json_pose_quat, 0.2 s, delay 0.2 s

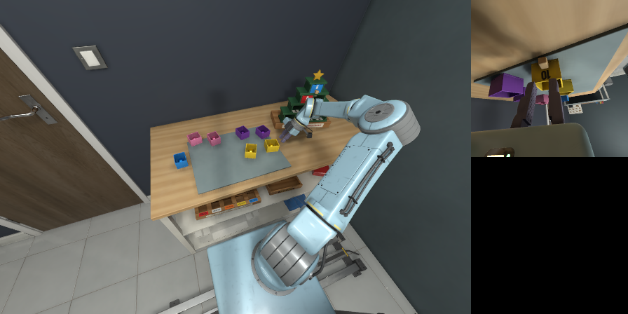R 516 -266 71, 8 48 -87, -99 17 1, 21. Base. Camera 14 160 625, 63 -21 -75, -32 -95 0
{"arm": {"position": [0.516, -0.266, 0.071], "rotation": [0.192, -0.622, 0.741, 0.165], "gripper": 0.021}, "base": [0.000, 0.000, 0.000]}

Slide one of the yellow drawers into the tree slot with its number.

{"arm": {"position": [0.514, -0.263, 0.049], "rotation": [0.191, -0.620, 0.744, 0.158]}}
